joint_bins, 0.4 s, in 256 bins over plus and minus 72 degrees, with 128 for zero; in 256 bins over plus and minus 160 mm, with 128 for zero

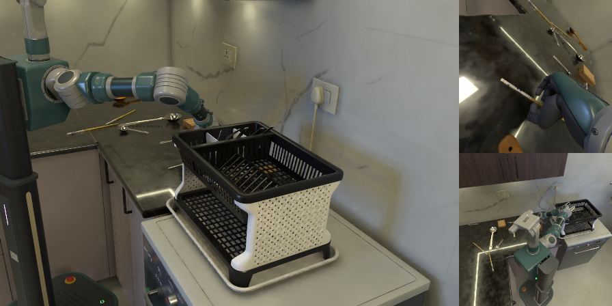R joints -57 110 20 96 149 -43 -96, 433 -334 11, 0 0 -100, 25 97 0, 9, tips 18 30 106, 18 64 108, 6 44 74, -10 40 66, -21 39 60. Torso joints 716. Base. Camera -766 -1356 761, 75 52 -41, 58 -81 4

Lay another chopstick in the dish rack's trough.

126 128 129 129 128 130 127 25 128 128 128 128 128 128 128 128 128 128 128 128 128 128 128 128 128 128 128
